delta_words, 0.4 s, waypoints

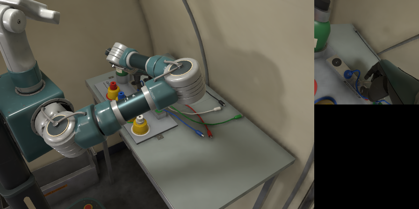R -45 713 887, 9 99 -8, 74 -1 67, 11, tips 15 29 124, 15 65 126, 7 43 74, -9 40 66, -21 39 60. Base. Camera 794, 0 67 74, 100 0 0

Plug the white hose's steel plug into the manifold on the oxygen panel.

R right 2 away 1 close 7t500504500i500493500m500500500r500500500l501500499
